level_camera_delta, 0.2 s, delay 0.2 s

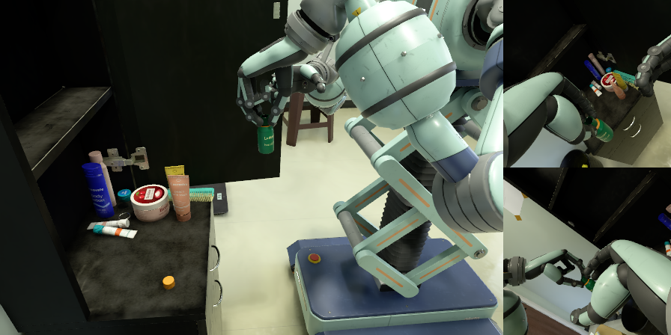R 93 197 614, 8 1 -100, -100 0 -8, 60, tips 15 10 124, 21 84 126, 4 84 125, -12 85 122. L 21 214 517, 0 100 -2, 96 0 -29, 6, tips 15 -35 125, 25 -57 126, 6 -54 125, -10 -43 56. Camera 540, 0 52 86, 100 0 0

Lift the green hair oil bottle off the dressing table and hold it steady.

R500500500500500500501t500499500i500500500m500500500r500501500 L560446532501520498494t503485495i497510497m500505497r500501501
